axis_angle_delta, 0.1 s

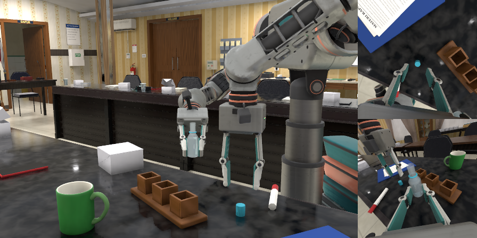R 519 315 116, 13 90 -41, 99 -14 0, 31. L 431 502 90, 0 1 -100, 89 -45 0, 56. Camera 653 1242 374, -10 -98 -18, -99 10 -1

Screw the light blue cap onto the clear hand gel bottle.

right position: 0.0 0.0 0.1; rotation: 0.80 0.20 0.57 0.1; gripper: 2.1
left position: 0.0 0.0 -2.5; rotation: -0.42 -0.02 0.91 1.8
